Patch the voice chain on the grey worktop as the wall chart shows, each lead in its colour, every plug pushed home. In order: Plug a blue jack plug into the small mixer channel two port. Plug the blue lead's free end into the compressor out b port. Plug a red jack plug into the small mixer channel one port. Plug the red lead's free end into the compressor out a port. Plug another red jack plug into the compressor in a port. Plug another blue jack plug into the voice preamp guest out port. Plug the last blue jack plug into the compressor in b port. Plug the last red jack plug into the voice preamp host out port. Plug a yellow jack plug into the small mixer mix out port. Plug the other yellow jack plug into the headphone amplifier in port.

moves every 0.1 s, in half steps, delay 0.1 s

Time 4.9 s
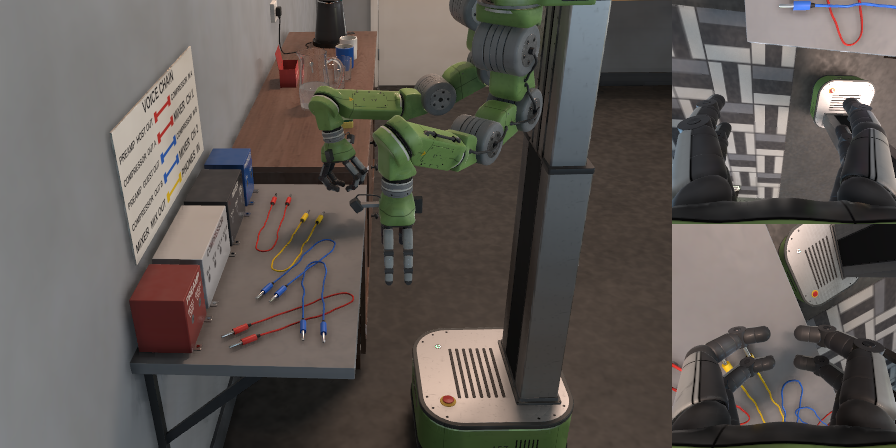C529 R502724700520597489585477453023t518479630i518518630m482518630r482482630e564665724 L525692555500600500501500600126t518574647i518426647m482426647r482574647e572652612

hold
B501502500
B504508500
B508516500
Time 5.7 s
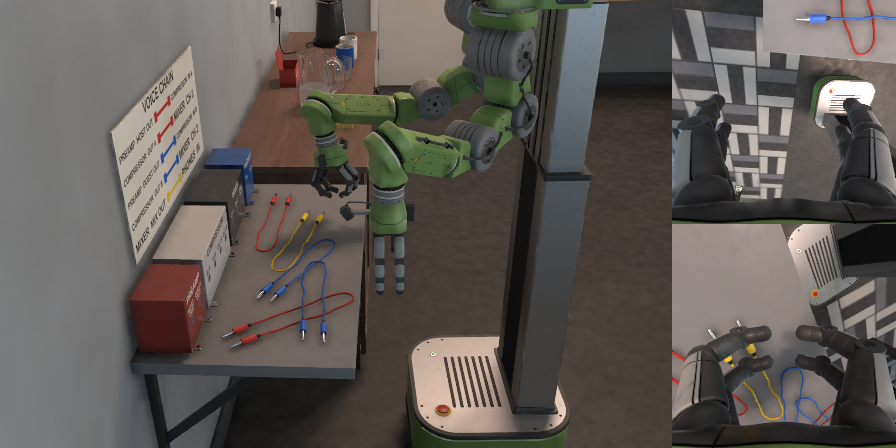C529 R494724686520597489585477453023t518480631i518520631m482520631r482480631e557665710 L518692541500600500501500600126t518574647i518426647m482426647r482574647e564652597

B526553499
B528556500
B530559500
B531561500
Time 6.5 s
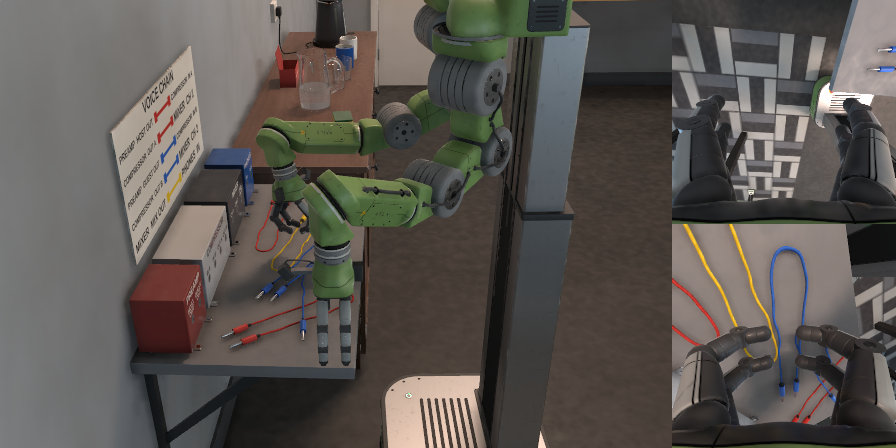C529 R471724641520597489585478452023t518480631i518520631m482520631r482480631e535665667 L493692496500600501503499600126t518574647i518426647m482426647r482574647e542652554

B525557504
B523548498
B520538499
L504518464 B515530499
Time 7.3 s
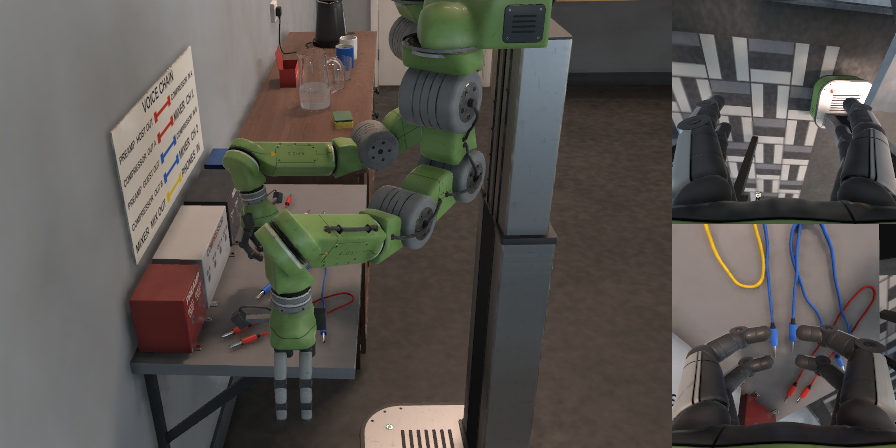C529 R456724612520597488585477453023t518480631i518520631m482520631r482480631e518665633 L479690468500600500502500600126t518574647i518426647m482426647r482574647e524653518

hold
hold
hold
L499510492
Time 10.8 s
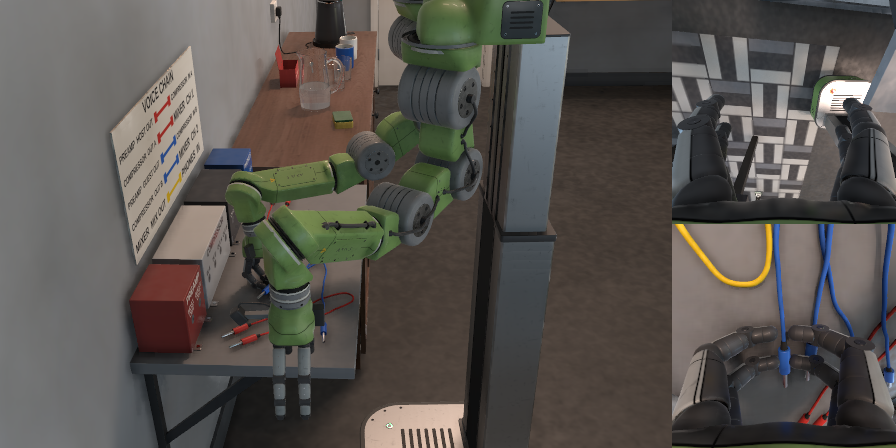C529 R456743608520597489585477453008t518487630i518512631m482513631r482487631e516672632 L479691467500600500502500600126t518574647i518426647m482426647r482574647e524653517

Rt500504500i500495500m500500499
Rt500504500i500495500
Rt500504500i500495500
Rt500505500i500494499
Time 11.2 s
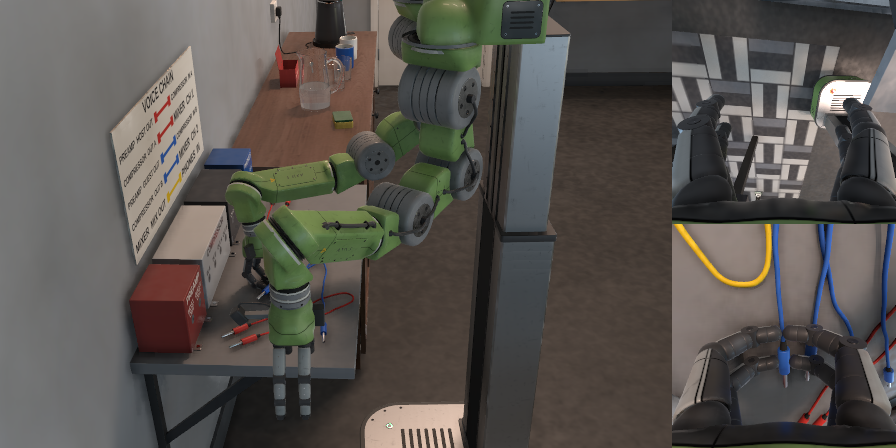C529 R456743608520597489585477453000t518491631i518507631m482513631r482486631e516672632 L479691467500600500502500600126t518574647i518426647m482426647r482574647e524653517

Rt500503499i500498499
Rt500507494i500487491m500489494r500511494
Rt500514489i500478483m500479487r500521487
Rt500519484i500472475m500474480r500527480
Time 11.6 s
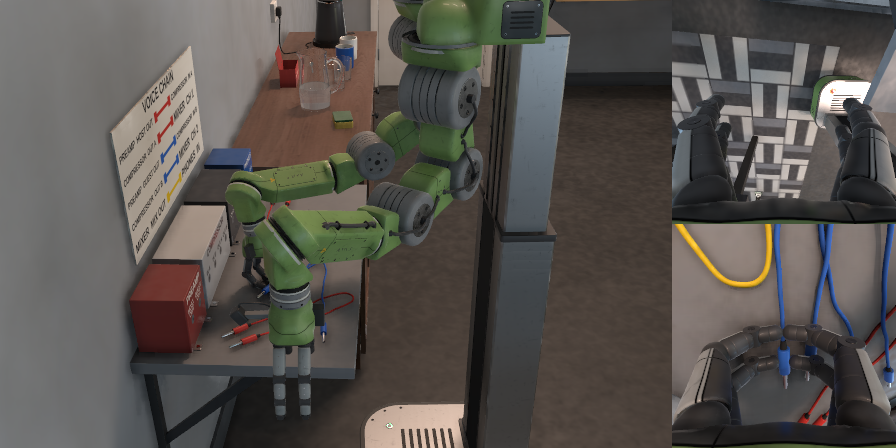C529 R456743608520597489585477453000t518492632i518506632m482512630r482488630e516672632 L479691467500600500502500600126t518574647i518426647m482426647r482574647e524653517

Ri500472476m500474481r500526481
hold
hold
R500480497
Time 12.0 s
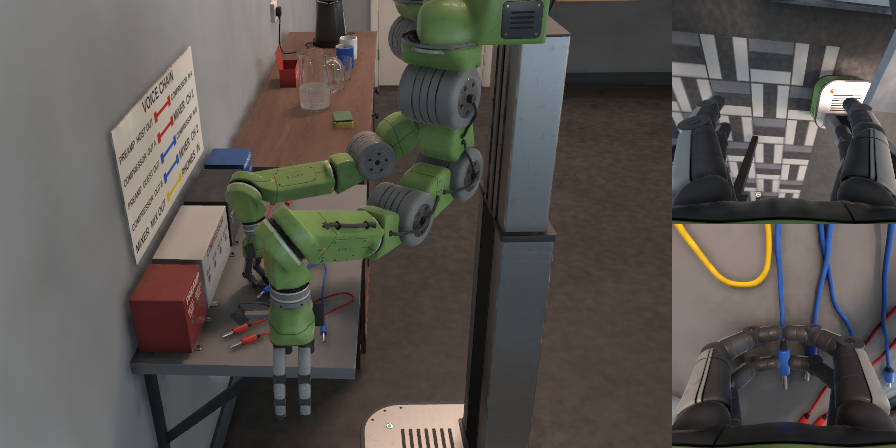C529 R456743608519597489585477453000t519492632i518506631m482511630r482488630e516672632 L479691467500600500502500600126t518574647i518426647m482426647r482574647e524653517

R500456497500502500500
R494430505502512501500
R490418520503522502500
R476432547504534505500
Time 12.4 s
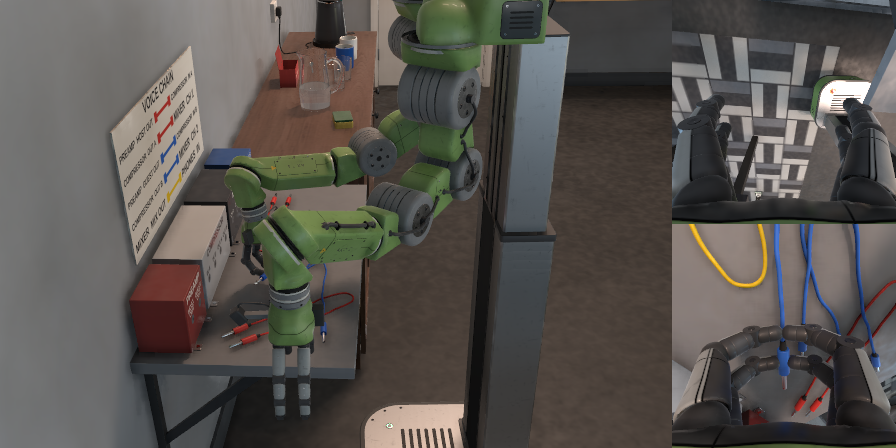C529 R455729611517598488582479446000t519492632i518506631m482511630r482487630e518669633 L479691467500600500502500600126t518574647i518426647m482426647r482574647e524653517

R467456573506542505500
R472476593508546506500
R484490600508548506500
R499496603509548504500
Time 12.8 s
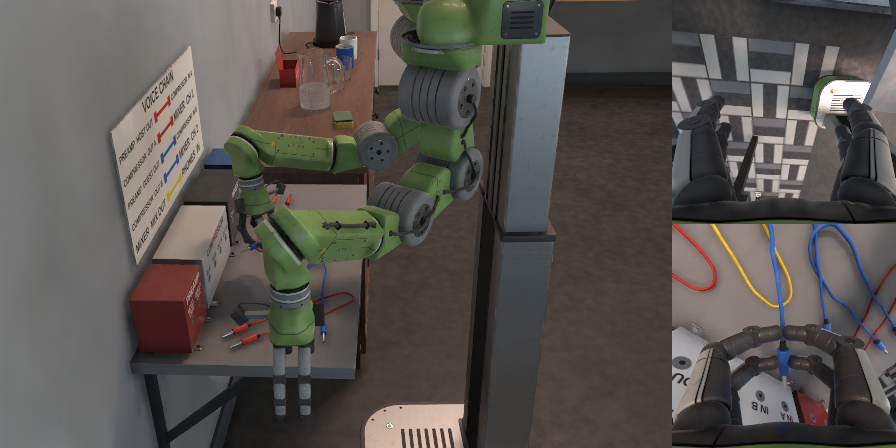C529 R449723627509599487564484425000t519492632i518506631m482511630r482487630e519668637 L479691467500600500502500600126t518574647i518426647m482426647r482574647e524653517

R510498601510548503500e527502534
R516500601510548503500e526502532
R518500602512548504500e519504529
R515500602512548504500e510502527
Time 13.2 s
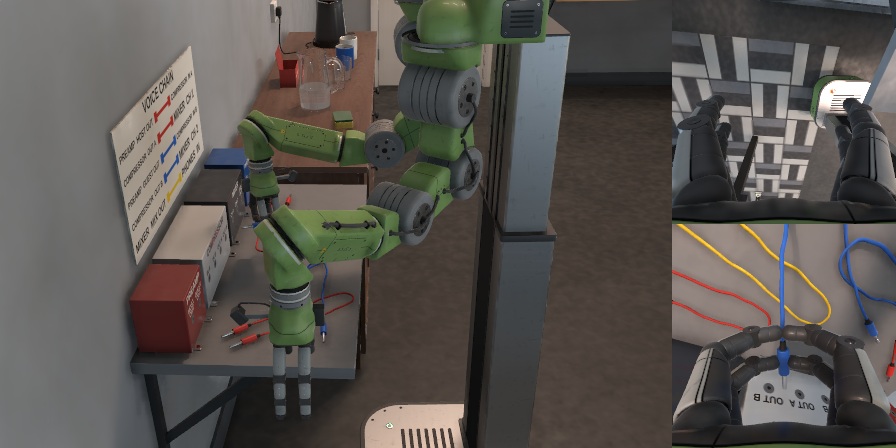C529 R451722649502600491533491406000t518492632i518506631m482511630r482487630e525669642 L479691467500600500502500600126t518574647i518426647m482426647r482574647e524653517

R513502601512546501500
R512506600510544500500
R507510592510538500500
R493524567507524500500
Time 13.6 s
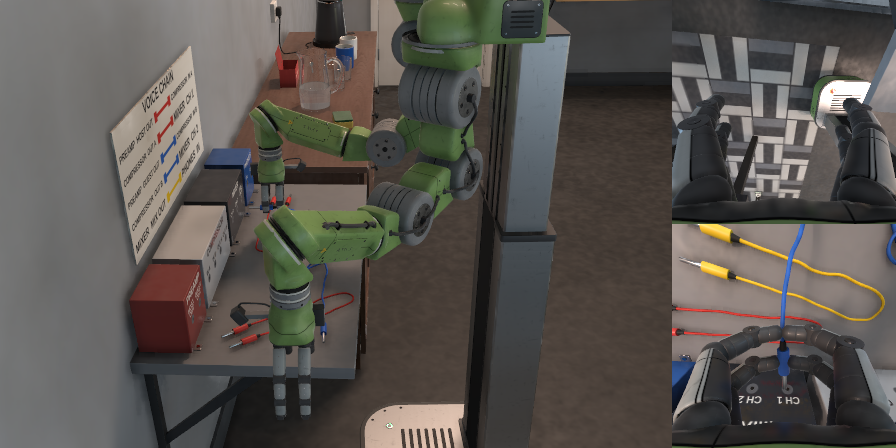C529 R453723671499600497501497400000t518492632i518506631m482511630r482487630e527669645 L479691467500600500502500600126t518574647i518426647m482426647r482574647e524653517

R482538539506510499500
R477536515
R482528501
R491516496
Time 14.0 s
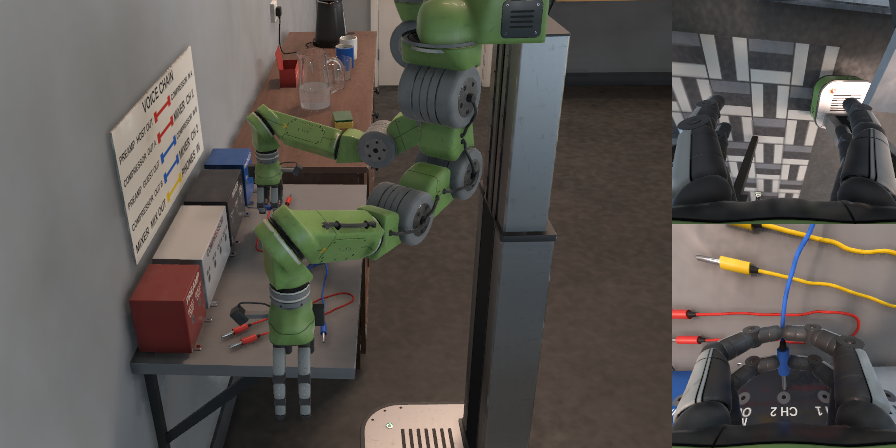C529 R450729680500600500493500400000t518492632i518506631m482511630r482487630e523671648 L479691467500600500502500600126t518574647i518426647m482426647r482574647e524653517

hold
hold
hold
hold
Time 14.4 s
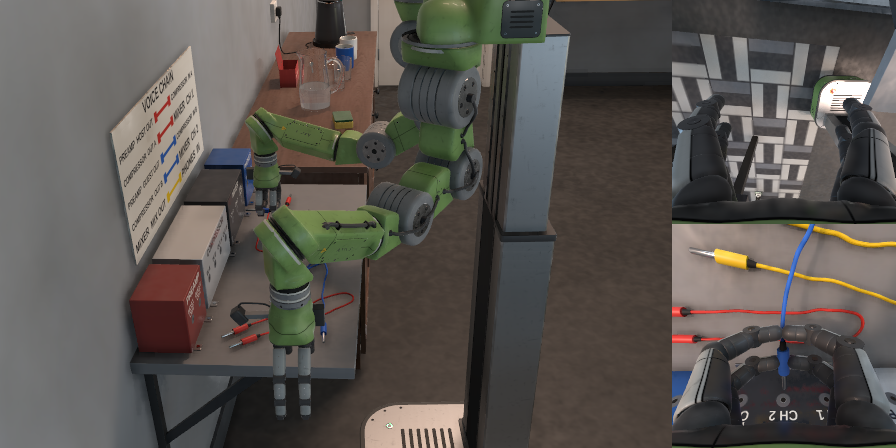C529 R449730680500600500493500400000t518492632i518506631m482511630r482487630e522672648 L479691467500600500502500600126t518574647i518426647m482426647r482574647e524653517

hold
R501500496
hold
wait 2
R490496497500500497500
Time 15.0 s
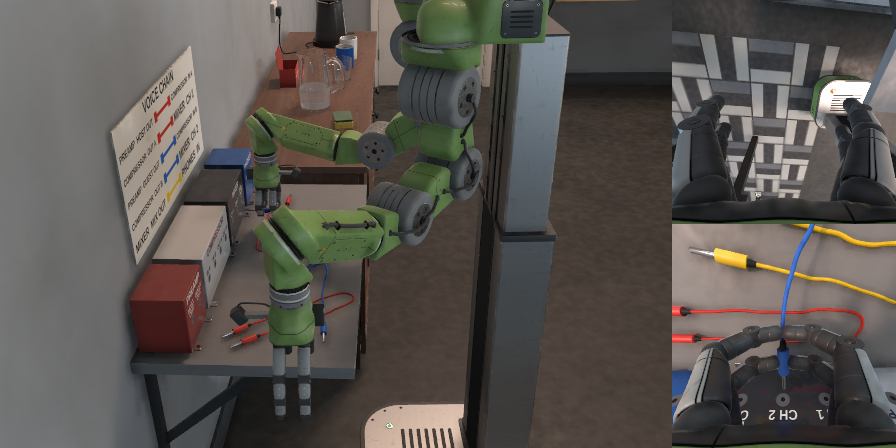C529 R449730680500600500493500400000t518492632i518506631m482511630r482487630e522672648 L479691467500600500502500600126t518574647i518426647m482426647r482574647e524653517

R477494498499502494500
R471496499
R474500498
R477500498
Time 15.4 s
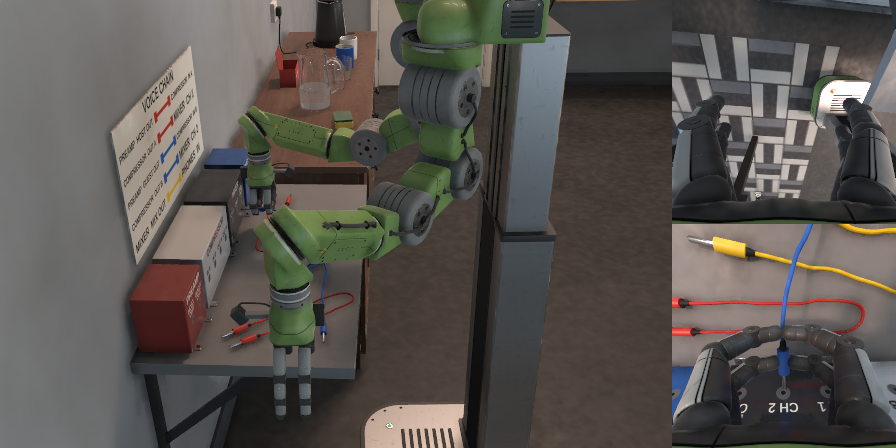C529 R445729680502600500492500400000t518492632i518506631m482511630r482487630e517670650 L479691467500600500502500600126t518574647i518426647m482426647r482574647e524653517

R477498498
R472498497r500527480
R471500496
R470498498
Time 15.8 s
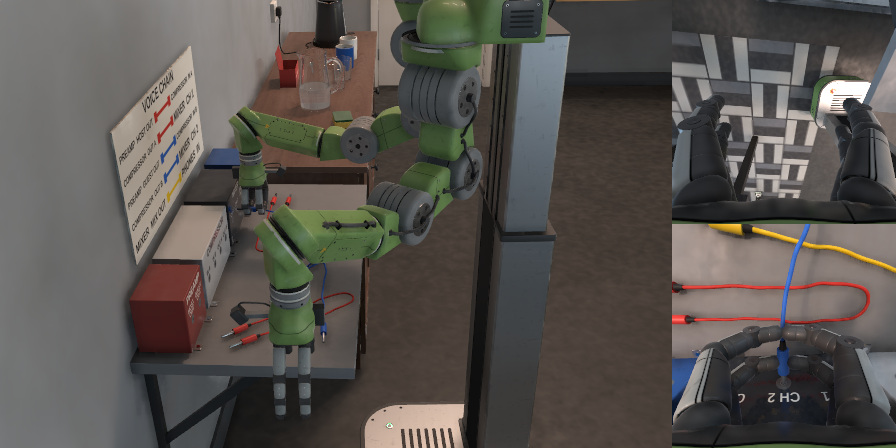C529 R440730681503600500492500400000t518492632i518506631m482511630r482487630e512669651 L479691467500600500502500600126t518574647i518426647m482426647r482574647e524653517

R468496499i500472476
R470498498
hold
R496498495
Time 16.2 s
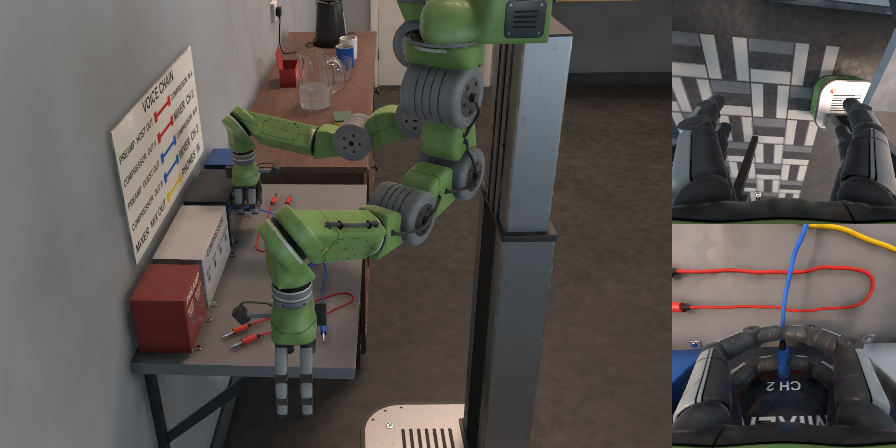C529 R435730681503600500492500400000t518492632i518506631m482510630r482487630e507668652 L479691467500600500502500600126t518574647i518426647m482426647r482574647e524653517

R504498495
R505498494
hold
hold
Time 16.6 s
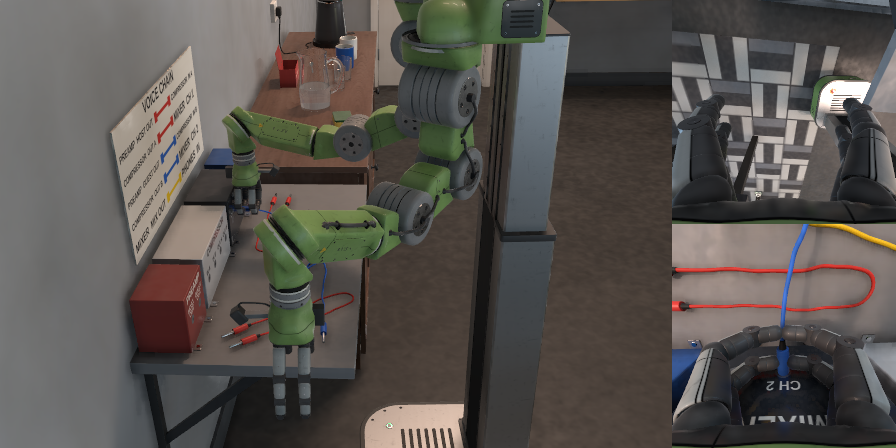C529 R436730681502600500492500400000t518492632i518506631m482510630r482487630e508668651 L479691467500600500502500600126t518574647i518426647m482426647r482574647e524653517

hold
R505498496500500500500
hold
hold
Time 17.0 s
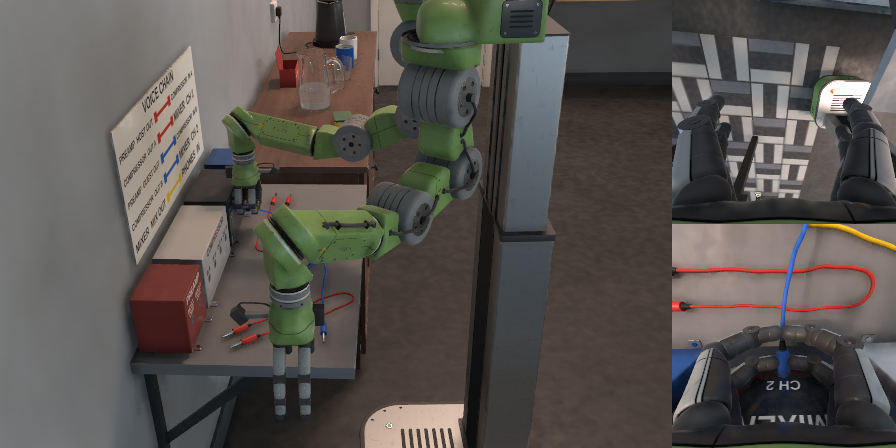C529 R436729681502600500492500400000t518492632i518506631m482510630r482487630e508668652 L479691467500600500502500600126t518574647i518426647m482426647r482574647e524653517

hold
R505498496
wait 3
Ri500473477m500475481r500527481
Rt500511490i500482485m500483487r500519487
Rt500498496i500501495m500498496r500504496
Rt500489499i500513499m500509500r500493500
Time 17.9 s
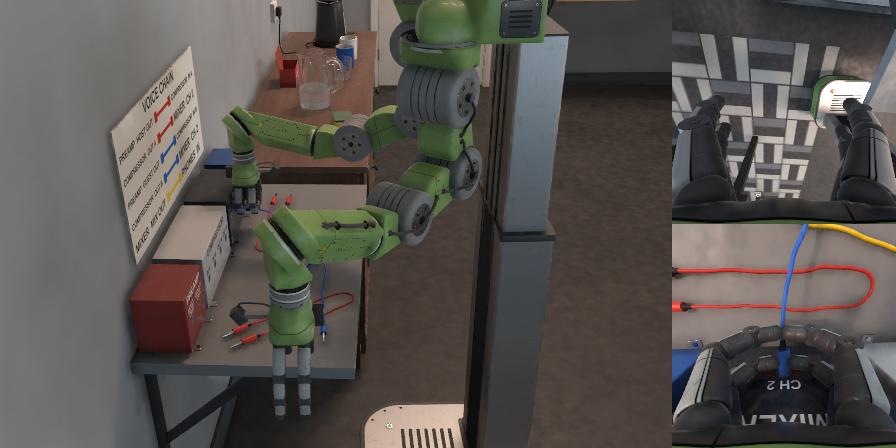C529 R436729681502600500492500400000t518492632i518506631m482511631r482487631e508668652 L479691467500600500502500600126t518574647i518426647m482426647r482574647e524653517

Rt500488500i500515500m500510500r500492500
Ri500513502m500510501r500492500
Rt500497501i500505501m500504501r500496501
Rr500499500
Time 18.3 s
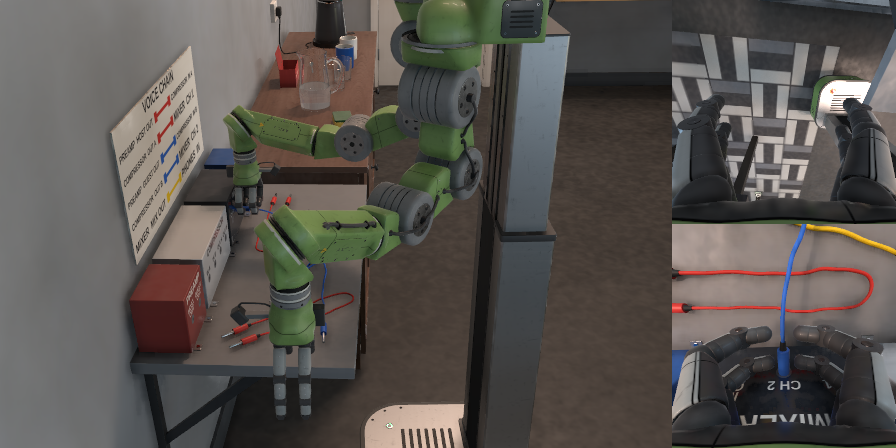C529 R436729681502600500492500400023t518480630i518519630m482520630r482480630e509668652 L479691467500600500502500600126t518574647i518426647m482426647r482574647e524653517

R504498498t500501500m500499500
R514482495r500501500
R530466490500498500500
R555462478
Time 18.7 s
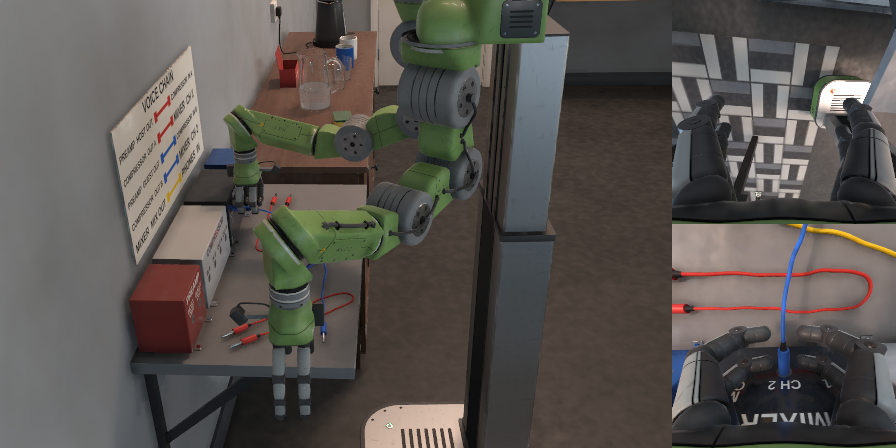C529 R437728681502600500492500400024t518480631i518520631m482520631r482479630e510668651 L479691467500600500502500600126t518574647i518426647m482426647r482574647e524653517

R573468461501492498500
R563482430501478498500
R544496406500462500500
R529506392498452499500
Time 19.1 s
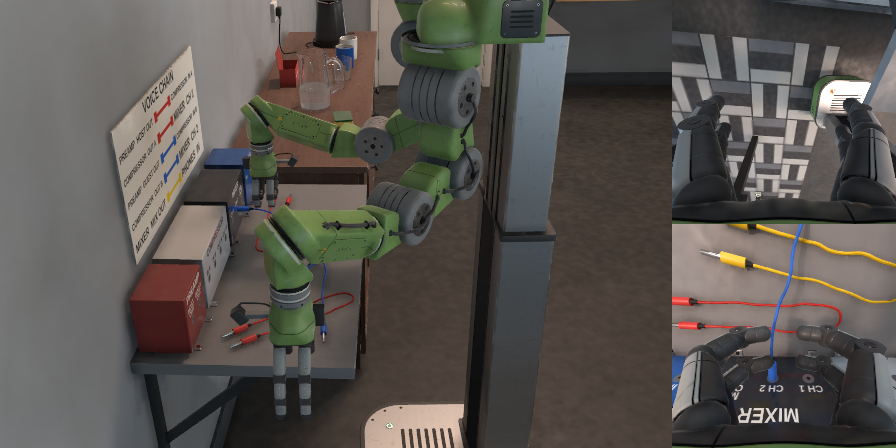C529 R449720673501600500499500400024t518480631i518520631m482520630r482480631e523668646 L479691467500600500502500600126t518574647i518426647m482426647r482574647e524653517

R523510390500448497500
R521512389500448497500
R521510389498448499500
R523510390497448500500
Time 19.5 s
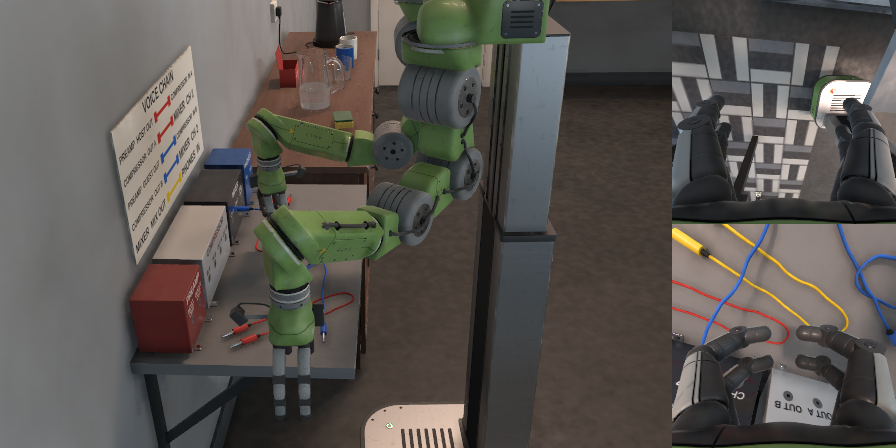C529 R455722651501600501535501406024t518480631i518520631m482520630r482480631e531670641 L479691467500600500502500600126t518574647i518426647m482426647r482574647e524653517

R523510390497448500500
R522510392497448500500
R520510391497448500500e512498497
R520516394497452500500e510498497
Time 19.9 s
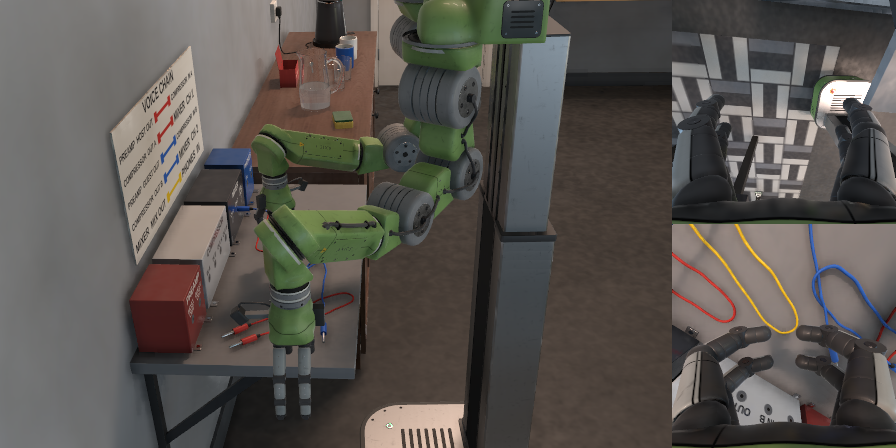C529 R460723629500600501568501426024t518480631i518520631m482520630r482480631e534670638 L479691467500600500502500600126t518574647i518426647m482426647r482574647e524653517

R517522401498458499500
R514534423498472499500
R509542447497488500500
R505542469
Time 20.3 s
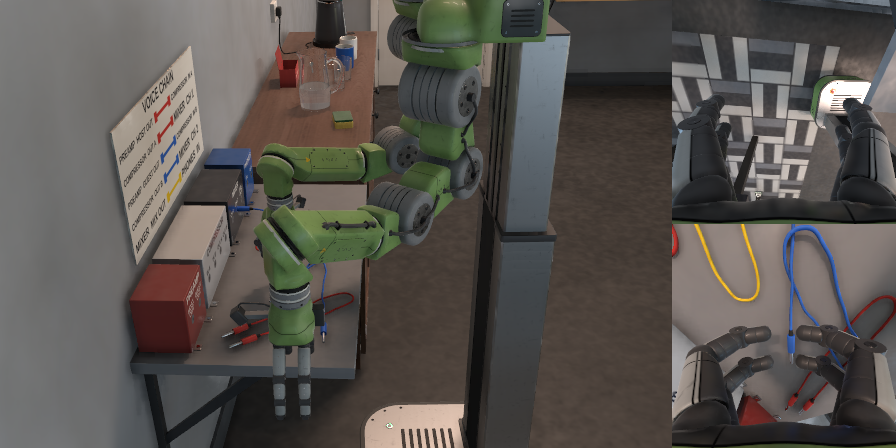C529 R463727609500600501586500449024t518480631i518520631m482520630r482480631e532671635 L479691467500600500502500600126t518574647i518426647m482426647r482574647e524653517

R502534484
R501520491
R501508496500500500500
hold
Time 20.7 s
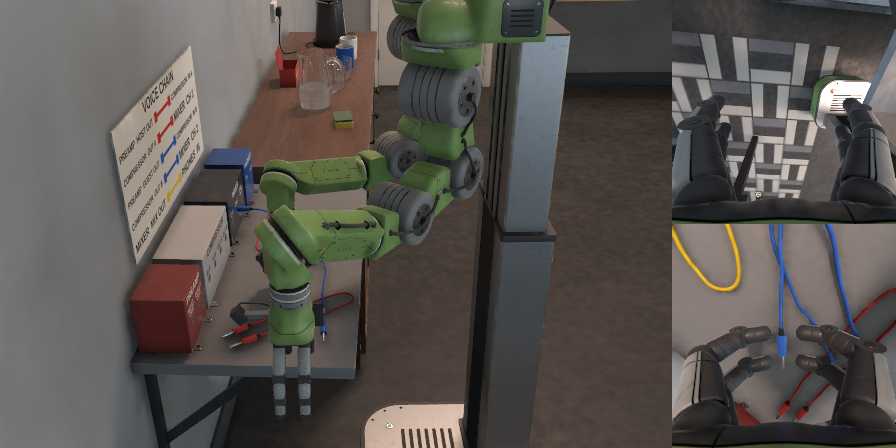C529 R464734605500600500587500450024t518480631i518520631m482520630r482480631e532673634 L479691467500600500502500600126t518574647i518426647m482426647r482574647e524653517

hold
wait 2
R497504498
hold
hold
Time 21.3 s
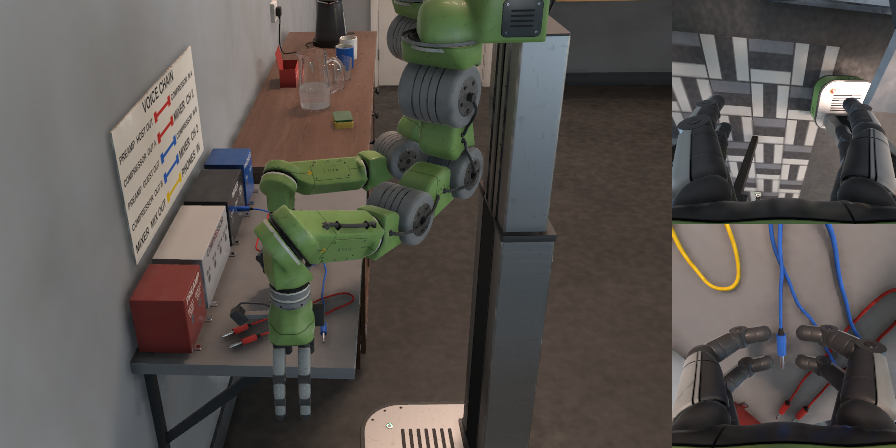C529 R464734605500600500587500450024t518480631i518520631m482520630r482480631e532673634 L479691467500600500502500600126t518574647i518426647m482426647r482574647e524653517

R500506497
R498516499
R498528499500502500500
R498538499
